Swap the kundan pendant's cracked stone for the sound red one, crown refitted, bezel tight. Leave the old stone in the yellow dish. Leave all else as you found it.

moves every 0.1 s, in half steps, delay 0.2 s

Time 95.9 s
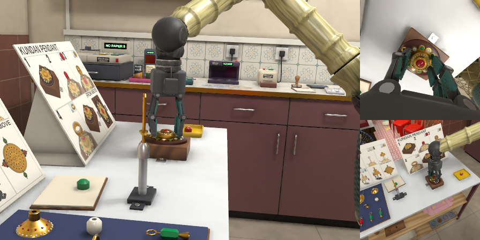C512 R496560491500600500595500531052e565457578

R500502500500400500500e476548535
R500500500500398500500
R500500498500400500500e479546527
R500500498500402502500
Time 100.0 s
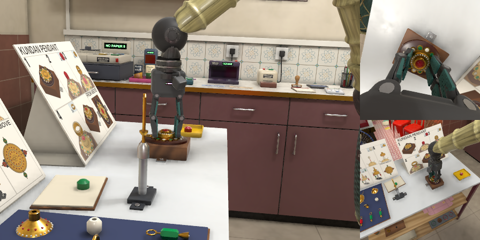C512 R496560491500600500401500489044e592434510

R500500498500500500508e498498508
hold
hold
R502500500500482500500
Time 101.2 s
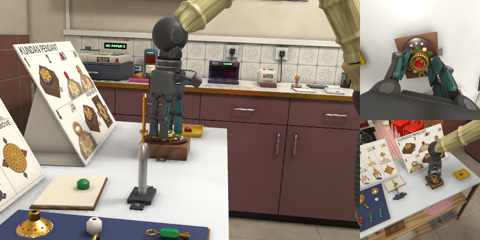C512 R496560491500600500455500411052e585434535

R500500500500398500500
R500500500500398500500e465534578
R500500500500400500500
R500500500500398500500
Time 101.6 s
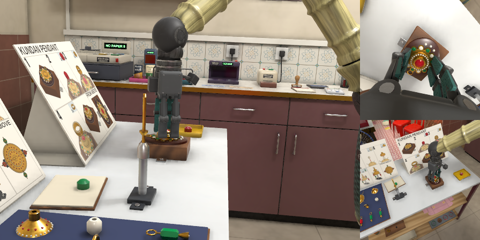C512 R496560491500600500531500405052e577440553

R500500500500400500500e467546567
R500500498500400500500
R500502500500400500500
R500500500500398500500e472548553
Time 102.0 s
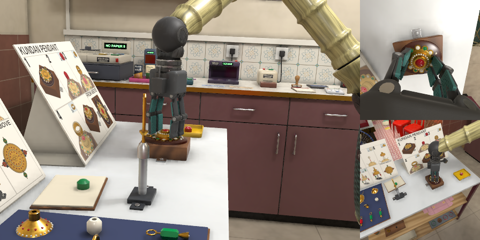C512 R496560491500600500589500455052e570449569

R500500500500398500500
R500502500500398500500e474548543
R502500498500398502500
R502500498500400502500e478548537
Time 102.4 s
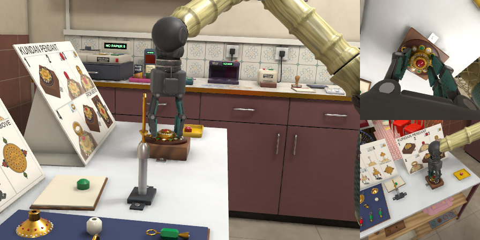C512 R496560491500600500595500531052e564459580

R500500500500398500500
R500502500500398500500
R500500500500400500500e479544525
R502500498502414500500
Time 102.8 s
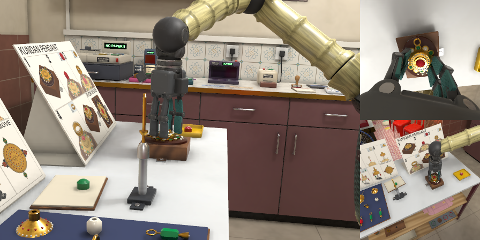C512 R496560491500600500553500585052e559470588

R500502500500456500500
R500500498500488500500
hold
R500500500500502500484
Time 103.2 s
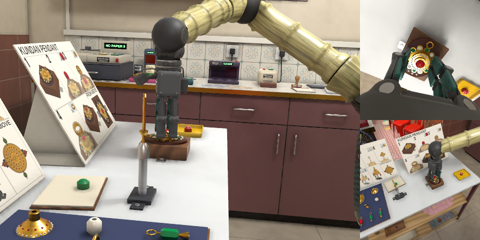C512 R496560491500600500487500599052e556476592

hold
hold
hold
R502500500500516500500
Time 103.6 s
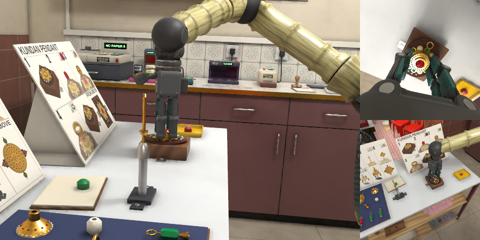C512 R496560491500600500487500599044e556476592

R502500498500558500500e508480490
R502500498500594500490
R502500498500606500500
R502500498500608498500e521456471
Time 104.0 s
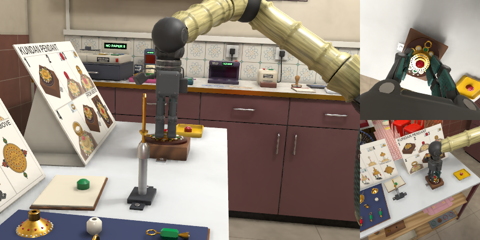C512 R496560491500600500507500600044e556474591

R502500498498606500500
R502500498500606500500
R502500498500608500500e524452459
R500500498500606500500
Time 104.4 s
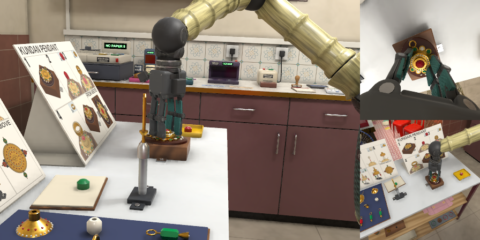C512 R496560492500600500577500564044e561464584

R500500498500606500500
R500500496500606500500e530452445
R500500496500608500500
R500500496500606500500
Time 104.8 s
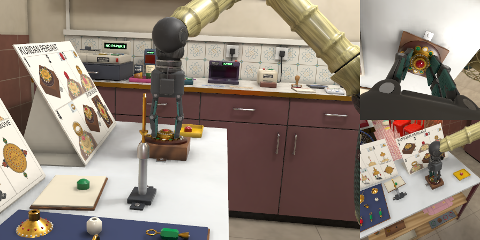C512 R496560492500600500599500487044e567453574

R500500496500606500500
R500500496500606500500e531464431
R500500496500606500500
R500500498498604500500
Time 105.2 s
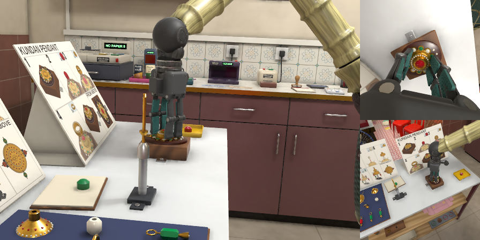C512 R496560492500600500557500418044e574443560

R500500498498604500500
R500500498500606500500
R500500498500606500500e530482413
R500500498500600500500
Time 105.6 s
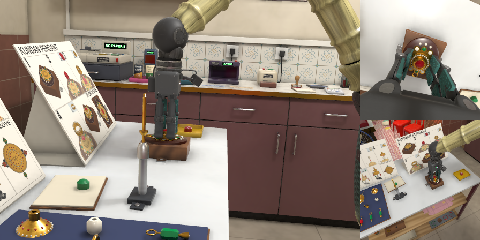C512 R496560491500600500479500402044e582436542

R500500498500586500500
R500500498500570500500
R500500500500558500500
R500500500500546500500
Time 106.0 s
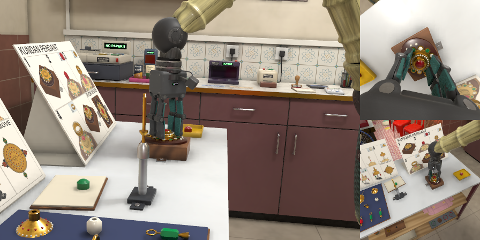C512 R496560491500600500418500443044e588433524

R500500500500536500500e509502476
R500500500500530500500e504500496
R500500500500524500500e498500506
R500500500500516500500e498498506
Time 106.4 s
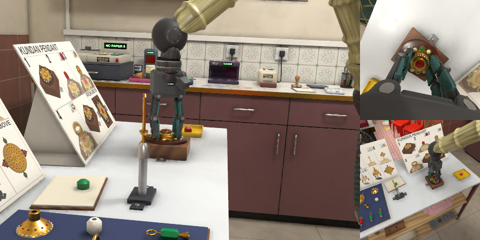C512 R496560491500600500403500476044e590433516

hold
hold
R500500500500502500516
hold
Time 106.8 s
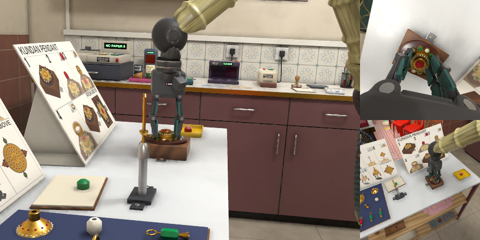C512 R496560491500600500401500487044e590433517

hold
hold
hold
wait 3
R500498500
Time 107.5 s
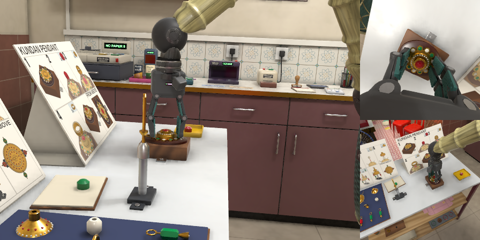C512 R496560491500600500401500488060e590433517

R500484500
R500466500500500500530
R502440500
R506420500e539478512
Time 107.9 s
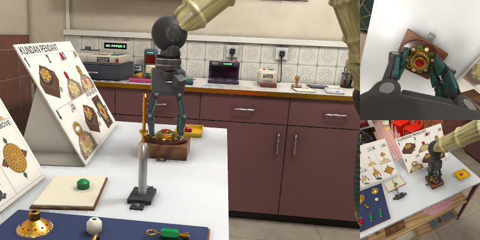C512 R496558491500600500401500488060e591433517

R524412499e555470514
R548420498e569466511
R556436498e568470509
R550458498502500500500e556478506
